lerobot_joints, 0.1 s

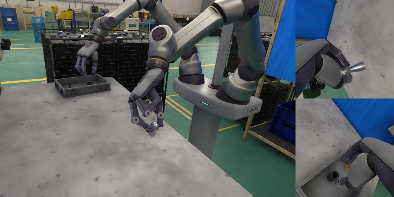R joints -1 36 86 -7 25 -25, 630 -254 98, 0 0 -100, 91 42 0, 45, tips 16 21 137, 25 82 138, 6 82 138, -11 31 88. L joints -4 40 95 -80 45 42, 636 333 109, -14 56 -82, -98 5 20, 19, tips 17 -33 136, 24 -68 138, 5 -68 138, -11 -28 71. Camera 939 746 405, -51 -76 -39, -84 53 6
{"right_j1.pos": -1.0, "right_j2.pos": 36.1, "right_j3.pos": 86.5, "right_j4.pos": -6.6, "right_j5.pos": 24.6, "right_j6.pos": -24.7, "right_grip.pos": 43, "right_thumb_x.pos": 16.4, "right_thumb_y.pos": 20.6, "right_thumb_z.pos": 137.1, "right_index_x.pos": 25.3, "right_index_y.pos": 82.2, "right_index_z.pos": 137.6, "right_middle_x.pos": 5.5, "right_middle_y.pos": 82.3, "right_middle_z.pos": 137.5, "right_ring_x.pos": -10.9, "right_ring_y.pos": 30.7, "right_ring_z.pos": 88.0, "left_j1.pos": -4.4, "left_j2.pos": 39.5, "left_j3.pos": 94.7, "left_j4.pos": -79.8, "left_j5.pos": 44.5, "left_j6.pos": 42.2, "left_grip.pos": 18, "left_thumb_x.pos": 16.7, "left_thumb_y.pos": -32.8, "left_thumb_z.pos": 136.3, "left_index_x.pos": 24.0, "left_index_y.pos": -68.3, "left_index_z.pos": 137.5, "left_middle_x.pos": 5.5, "left_middle_y.pos": -68.1, "left_middle_z.pos": 137.8, "left_ring_x.pos": -11.0, "left_ring_y.pos": -28.0, "left_ring_z.pos": 70.6}

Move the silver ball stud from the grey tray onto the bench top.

{"right_j1.pos": -1.0, "right_j2.pos": 36.1, "right_j3.pos": 86.5, "right_j4.pos": -6.6, "right_j5.pos": 24.5, "right_j6.pos": -24.7, "right_grip.pos": 43, "right_thumb_x.pos": 16.6, "right_thumb_y.pos": 20.5, "right_thumb_z.pos": 137.1, "right_index_x.pos": 25.1, "right_index_y.pos": 82.2, "right_index_z.pos": 137.6, "right_middle_x.pos": 5.5, "right_middle_y.pos": 82.3, "right_middle_z.pos": 137.4, "right_ring_x.pos": -10.9, "right_ring_y.pos": 30.8, "right_ring_z.pos": 88.2, "left_j1.pos": -4.3, "left_j2.pos": 39.0, "left_j3.pos": 101.6, "left_j4.pos": -94.5, "left_j5.pos": 49.4, "left_j6.pos": 52.9, "left_grip.pos": 4, "left_thumb_x.pos": 17.8, "left_thumb_y.pos": -52.0, "left_thumb_z.pos": 130.2, "left_index_x.pos": 23.0, "left_index_y.pos": -57.4, "left_index_z.pos": 134.3, "left_middle_x.pos": 5.5, "left_middle_y.pos": -58.6, "left_middle_z.pos": 134.1, "left_ring_x.pos": -10.9, "left_ring_y.pos": -27.4, "left_ring_z.pos": 71.4}
